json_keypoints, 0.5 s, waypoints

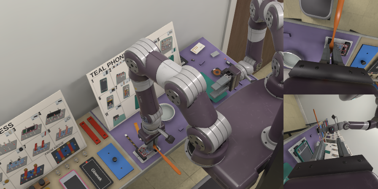R 272 -93 135, 0 100 -1, 1 1 100, 40. L 295 215 36, 0 0 -100, 0 100 0, 12. Base. Camera -296 679 1401, 48 -35 -81, -63 -77 -4
{"right": {"points": [272.0, -213.1, 135.2, 271.4, -93.3, 104.6, 271.9, -93.0, 164.4]}, "left": {"points": [294.6, 215.0, 156.4, 295.1, 231.2, 36.4, 295.1, 199.4, 36.3]}, "base": [0.0, 0.0, 0.000]}

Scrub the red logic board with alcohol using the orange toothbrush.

{"right": {"points": [272.4, -213.0, 135.1, 271.7, -93.1, 104.5, 272.3, -92.8, 164.3]}, "left": {"points": [308.0, 213.4, 153.8, 309.0, 223.6, 33.8, 309.0, 203.6, 33.8]}, "base": [0.2, 0.0, 0.000]}
